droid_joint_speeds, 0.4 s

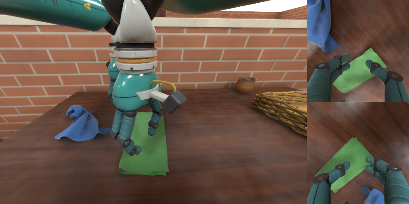R joints 93 30 -83 105 84 -80 -44, 362 23 83, 1 -1 -100, -74 67 -1, 36, tips 0 -27 146, 12 26 146, -12 26 147. L joints 87 39 -76 82 -94 82 18, 516 89 86, 1 -1 -100, 74 -67 1, 36, tips 0 27 146, 12 -26 147, -12 -26 147. Torso joints 479. Base. Head 0 29. Camera 199 0 261, 88 0 -48, 0 -100 0

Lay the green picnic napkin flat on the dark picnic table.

[-0.03, 0.20, -0.01, 0.08, 0.00, 0.04, -0.76, 0.71, 0.000, 0.000, 0.000, 0.000, 0.000, 0.000, 0.000, 0.000, 0.000, -0.02, 0.03, 0.02, 0.15, -0.01, 0.03, 0.77, 0.71, 0.000, 0.000, 0.000, 0.000, 0.000, 0.000, 0.000, 0.000, 0.000, 0.000, 0.000, 0.000, 0.000, 0.00, 0.00]
